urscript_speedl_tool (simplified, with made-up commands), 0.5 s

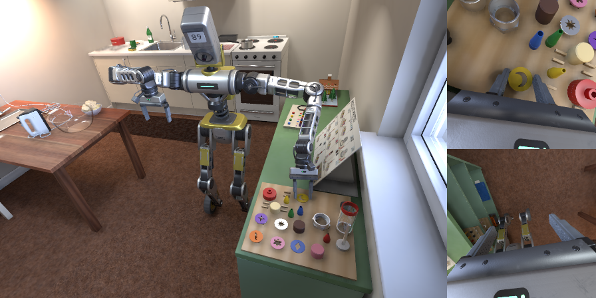R -361 525 1007, 0 100 0, -95 0 32, 110. L 259 805 720, -10 81 -57, -99 0 17, 50. Base. Camera 831, -6 59 81, 100 10 0

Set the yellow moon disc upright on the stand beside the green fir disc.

right: speedl(in_tool([0.000, 0.000, 0.000, 0.00, 0.00, 0.00]), a=5)
right: rq_move(0)
left: speedl(in_tool([-0.001, -0.001, -0.044, 0.00, -0.06, 0.02]), a=5)
left: rq_move(146)
set_base([0.000, 0.000, 0.000])
